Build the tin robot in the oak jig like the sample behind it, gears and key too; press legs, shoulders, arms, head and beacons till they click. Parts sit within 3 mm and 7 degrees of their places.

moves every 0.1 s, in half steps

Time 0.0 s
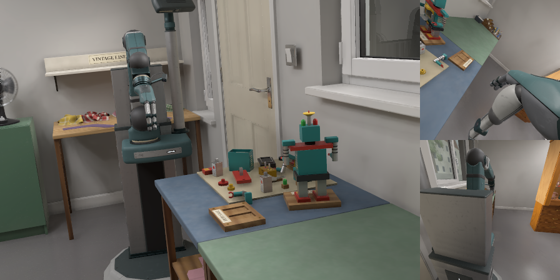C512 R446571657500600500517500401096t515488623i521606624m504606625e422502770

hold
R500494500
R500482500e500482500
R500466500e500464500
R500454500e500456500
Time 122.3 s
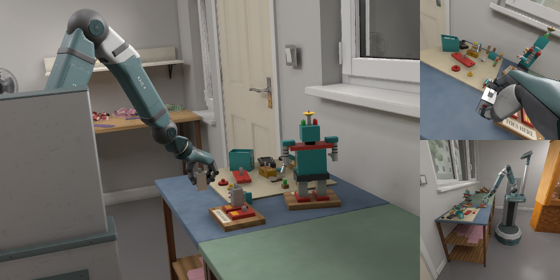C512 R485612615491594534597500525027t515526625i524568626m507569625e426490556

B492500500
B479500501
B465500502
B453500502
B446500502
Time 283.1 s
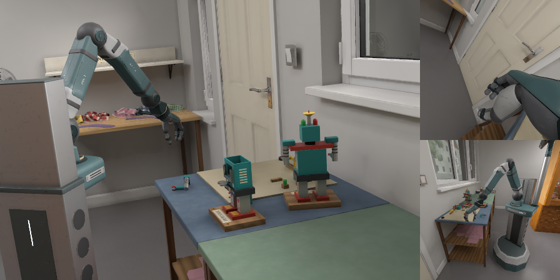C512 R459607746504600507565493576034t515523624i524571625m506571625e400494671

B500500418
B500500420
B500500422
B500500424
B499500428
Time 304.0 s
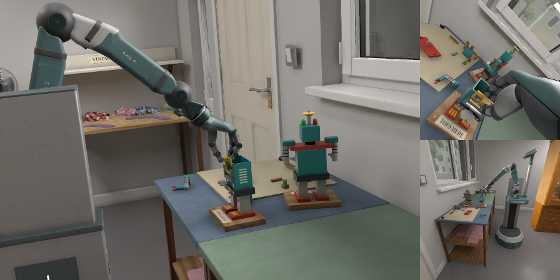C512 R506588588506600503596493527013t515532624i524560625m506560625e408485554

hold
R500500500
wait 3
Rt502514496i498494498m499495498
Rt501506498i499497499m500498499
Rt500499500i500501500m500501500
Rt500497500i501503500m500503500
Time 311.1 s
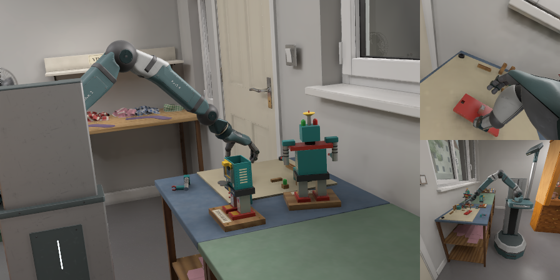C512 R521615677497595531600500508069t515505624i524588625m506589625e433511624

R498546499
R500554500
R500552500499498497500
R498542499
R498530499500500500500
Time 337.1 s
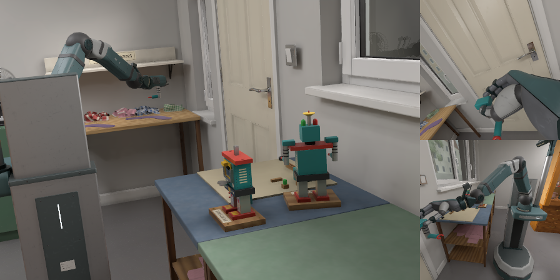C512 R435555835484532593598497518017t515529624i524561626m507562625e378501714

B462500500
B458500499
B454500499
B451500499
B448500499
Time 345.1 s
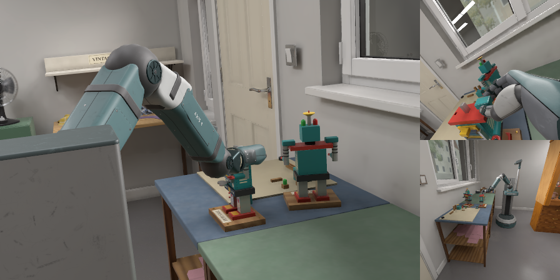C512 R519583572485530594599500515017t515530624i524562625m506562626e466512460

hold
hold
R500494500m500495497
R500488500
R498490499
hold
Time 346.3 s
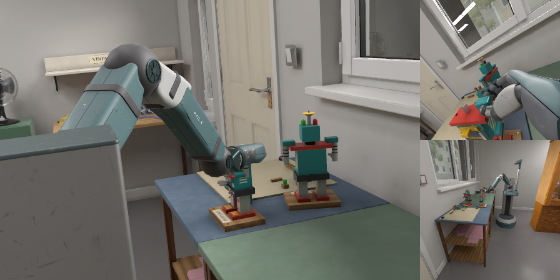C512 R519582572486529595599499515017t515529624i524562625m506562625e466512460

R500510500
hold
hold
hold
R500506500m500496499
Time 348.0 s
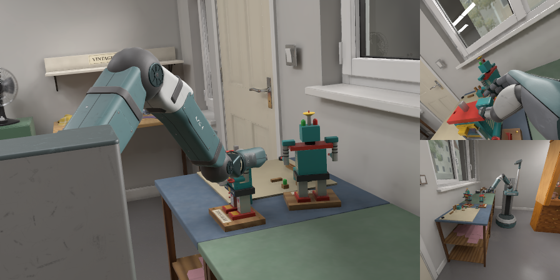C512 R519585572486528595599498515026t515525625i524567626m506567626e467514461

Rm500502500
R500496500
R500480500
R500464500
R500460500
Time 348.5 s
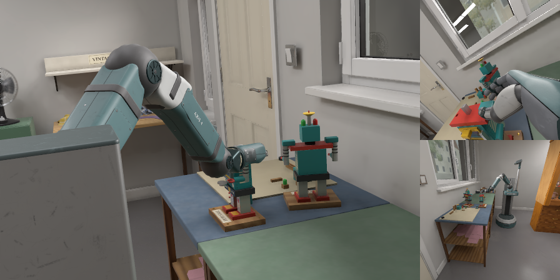C512 R519581572486528595599498515028t515525624i524569626m506569626e466512459

R500466500
R500480500
hold
hold
R500500500
R501498496t500495500i500504500m500504500
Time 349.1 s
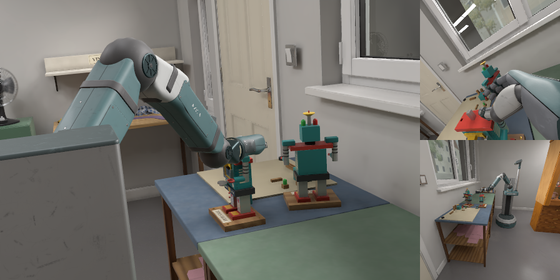C512 R519576572486529595599498515028t515525624i524569626m506569626e465510458

R508496471491502496500
R515494442482502490500
R522490418477504487500
R525490410473504486500
R527490407470504487500
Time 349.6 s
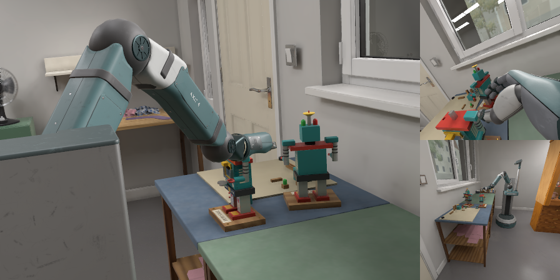C512 R524575556491544589599492513037t515521624i524573626m507573626e463501447

R527490404469502489500
R527490404469502489500
R528490405469502489500
R530490407470502491500
R530490407470502491500
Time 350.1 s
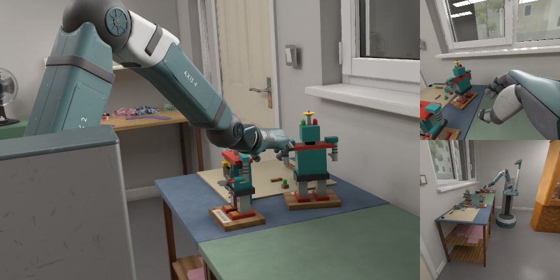C512 R532573529499568573598486514037t515521624i524573626m507573626e459491431

R528490405470500491500
R528492405470500494500
R528492405469500496500
R530492407471500497500
R531492405470500499500
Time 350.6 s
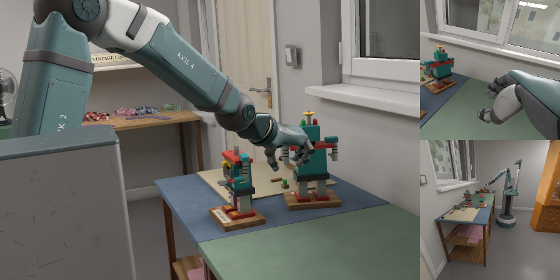C512 R539572503504585552597485518037t515521624i524573626m507573626e453486419

R531492405471500500500
R531492405471500500500
R532492403472500502500
R532492403473500504500
R532492403473498504500
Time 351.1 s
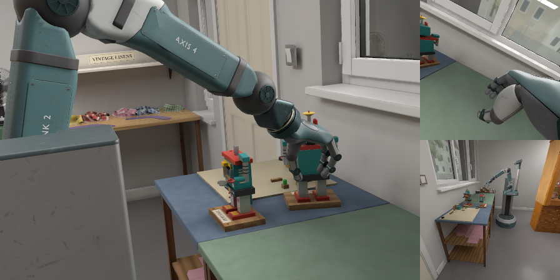C512 R547570477502596528597491522037t515521624i524573626m507573626e450484412

R531494405475498505500
R529494411477498506500
R524496429482498505500
R518498449488498504500
R511498473493500503500
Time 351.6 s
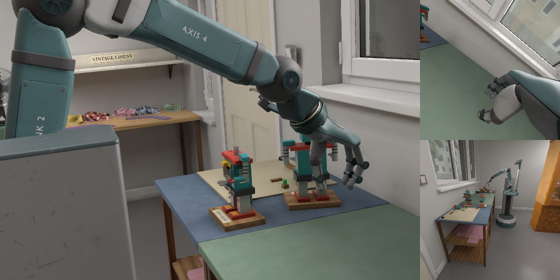C512 R553569456498599510597500525037t515521624i524573626m507573626e451484410

R505498489
hold
hold
hold
B504500500
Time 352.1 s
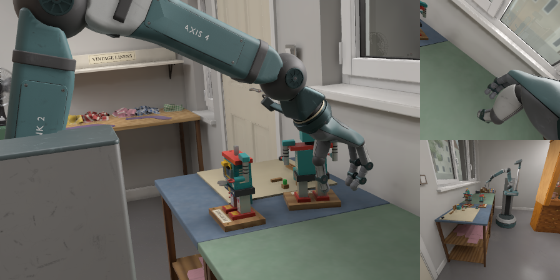C512 R553569455497600509597500524037t515521624i524573626m507573626e451484410

B512500500
B521500500
B529500500
B537500500
B545500500
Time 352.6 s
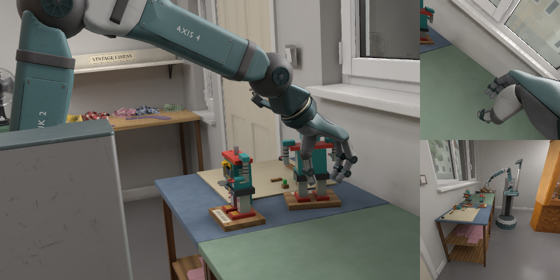C512 R549569469497600509597500524037t515521624i524573626m507573626e448484422

B551500500
B556500501
B561500501
B566500501
B568500500
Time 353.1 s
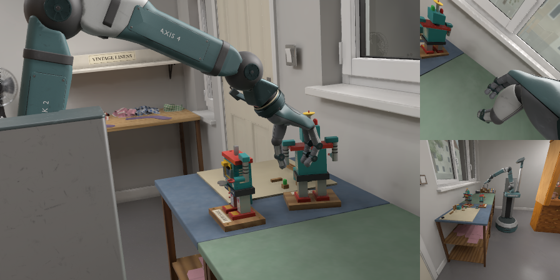C512 R540569501497600509597500524037t515521624i524573626m507573626e439484452

B570500500
B570500500
B570500501
B568500501
B565500500
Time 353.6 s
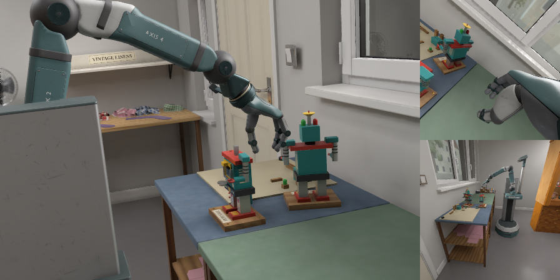C512 R529569538497600509597500525037t515521624i524573626m507573626e428484489

B561500500
B557500500
B551500501
B545500501
B538500500
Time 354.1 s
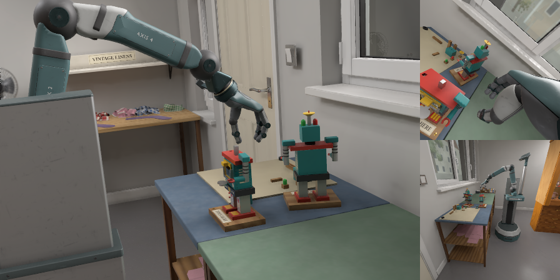C512 R521569565497600509597500525037t515521624i524573626m507573626e420484517

B530500500
B521500500
B513500500
hold
hold
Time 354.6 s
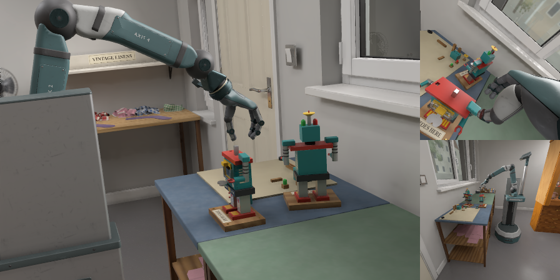C512 R519569573497600509597500525037t515521624i524573626m507573626e417484527

hold
hold
hold
hold
R500504500
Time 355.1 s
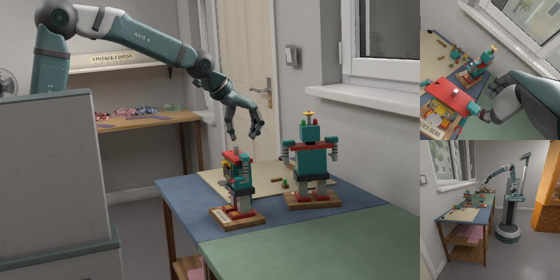C512 R519569573497600509597500525037t515521624i524573626m507573626e417484527

R498524506498496499500
R499546512497494501500
R502554511497494501500
R502552508
R499542504500498500500
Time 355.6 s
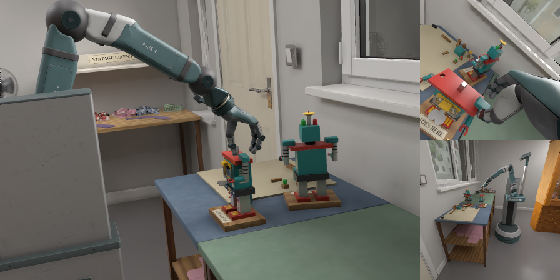C512 R519581575497600507596501529037t515521624i524573626m507573626e422486530

R499530502
R500514500
R498504499
hold
R500500500
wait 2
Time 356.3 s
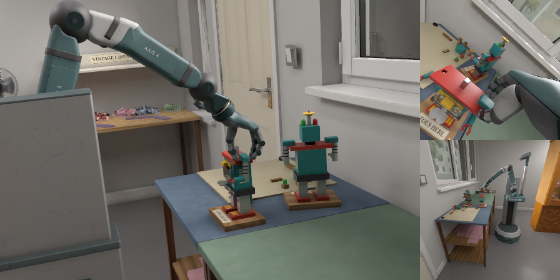C512 R519584575497600507596501529037t515521624i524573626m507573626e424486530

Rt500506500i500494500m500494500
hold
Rt500506500i500494500m500494500
Rt500505500i500494500m500494500
Rt500504500i500494500m500494500
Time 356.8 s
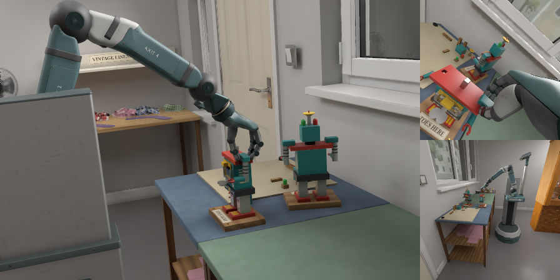C512 R519584575497600507596501529022t515528624i524564626m506564626e424486530

Rt500504500i500494500m500494500
Rt500500499i499498500m500499500
Rt501506498i499497499m500497498
Rt501513496i499495498m500495497
Rt502517495i499492497m499493496
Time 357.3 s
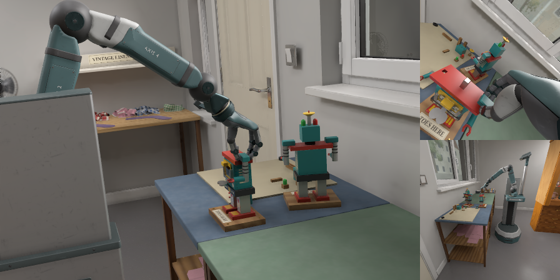C512 R519584575497600507596501529018t515529624i524562626m507562625e424486530

R500492500t501516496m499493497
R500480500
R503466492500502500500
R505458479500504500500
R507442476500504500500
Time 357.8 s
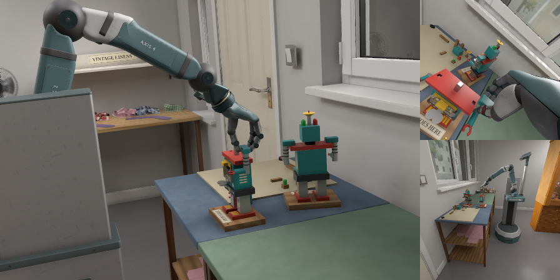C512 R519576572497600507596501527017t515530624i524562625m506562625e421485529

R505420486
R495406504498496496500
R485410521496486492500
R477434537492476490500
R472464548492470487500
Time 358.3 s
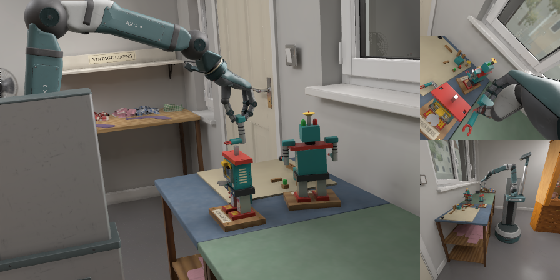C512 R516555577503600503592496539017t515530624i524562625m506562625e412483526

R468486553491468484500
R465496554492468483500
R464500555492468483500
R464500555492468483500
R464500555492468483500
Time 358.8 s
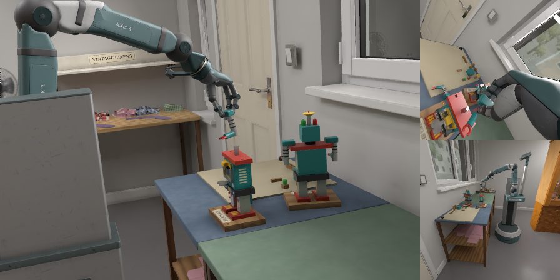C512 R508554590519598498575486565017t515530624i524562625m506562625e407482525

R463500554492470483500
R463502554494470481500
R463502554494470481500
R464500555494470481500
R463500554494470481500
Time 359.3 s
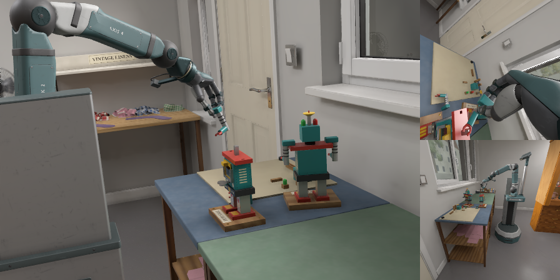C512 R499554605537593499550481584017t515530624i524562625m506562625e404482524

R463502554495470479500
R463502554493470478500
R461502556493470478500
R461502556496472478500
R461502556497472476500
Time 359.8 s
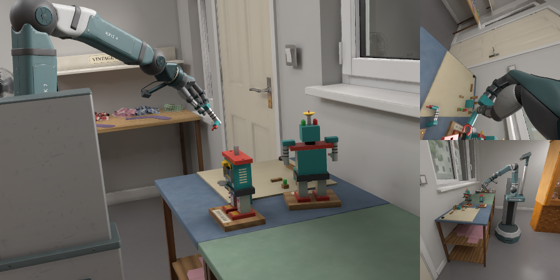C512 R490554619555583507521478595017t515530624i524562625m506562625e404482525

R460502555497472476500
R460502555497472476500
R461502556495472475500
R460504558495474475500
R460504558498474474500
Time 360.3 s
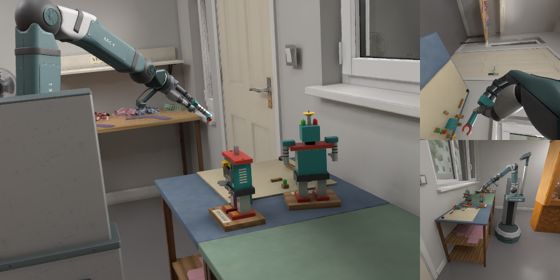C512 R481554635570569520491481598017t515530624i524562625m506562625e405483529

R460504558499474473500
R460502558499476473500
R459504559499476473500
R458504561500476471500
R458504561500478471500
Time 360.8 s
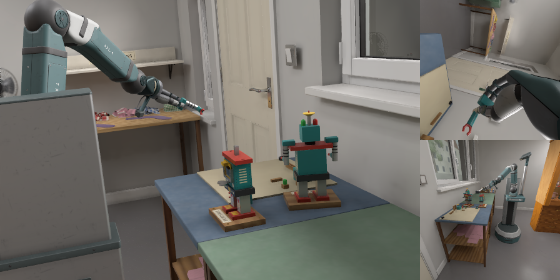C512 R471555651579549537465488593017t515530624i524562625m506562625e408484536

R459504559502478470500
R459516559502480470500
R459540559502480472500
R467568548501486477500
R480590525502492487500
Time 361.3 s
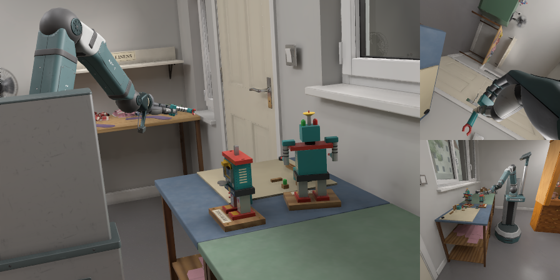C512 R462565666582528550448498586017t515530624i524562625m506562625e411488551

R492604509
R496608502
R497608501
R498608499
R500608500
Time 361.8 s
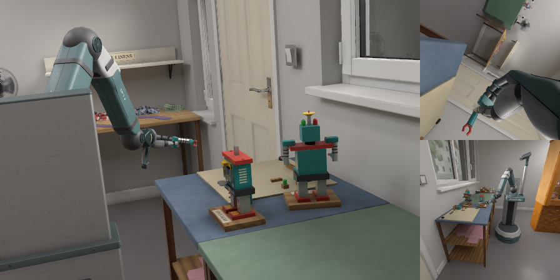C512 R461594666582527551448498585017t515530624i524562625m506562625e418500570

R500608500
R500606500
R498604499m500494498
R498590499
R498568499
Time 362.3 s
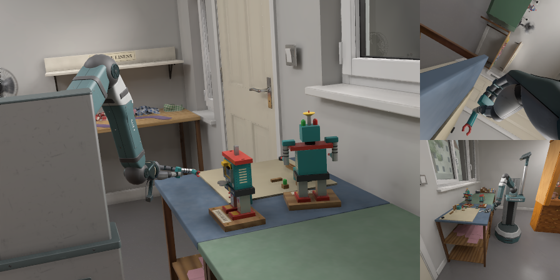C512 R461621666582527551448498585017t515530624i524562625m506562625e424519586

R500540500
R499516502
hold
R498500499
hold
R501510498498500499500
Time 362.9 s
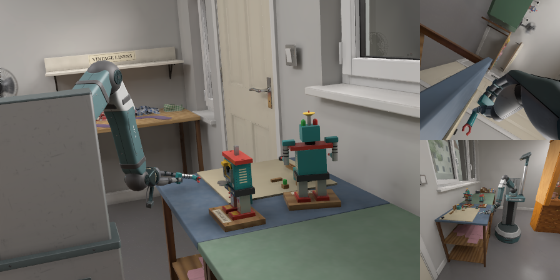C512 R461625666582527551448498585017t515530624i524562625m506562625e425523589

R503530499
R504538501498500499500
R503530499498500499500
R501516498
hold
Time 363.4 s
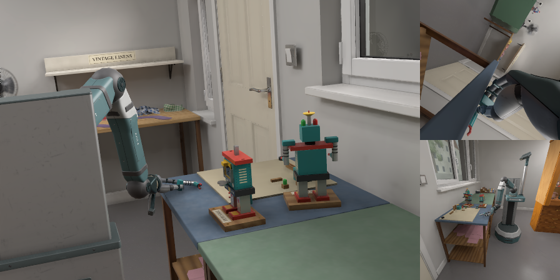C512 R462632666582527550448499585017t514530624i524562625m506562625e426529592

hold
R500500500500500500500
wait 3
Rt502513497i499493498m500494498
Rt501505499i499497499m500498499
Rt500499500i500501500m500501500
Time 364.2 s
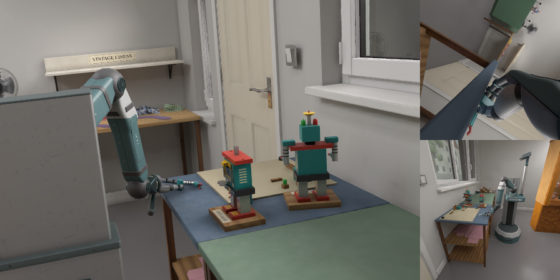C512 R462632666582527550448499585018t514529624i524562625m507563626e426529592

Rt500497500i500503500m500503500
Rt500496500i500505500m500505500
Rt501494500i500508500m500507500
Rt501496500i500506500m500505500
Rt501498500i500503500
